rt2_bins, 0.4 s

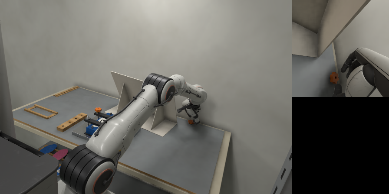R 933 -97 41, 34 -33 -88, 73 68 3, 25, tips 24 34 155, 24 99 156, 9 62 106, -14 57 94, -30 55 85. Base. Camera -322 -315 683, 84 37 -39, 45 -89 11

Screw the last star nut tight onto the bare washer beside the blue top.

0 128 130 121 128 128 130 209 128 128 128 128 128 128 128 128 128 128 128 128 128 128 128 128 128 128
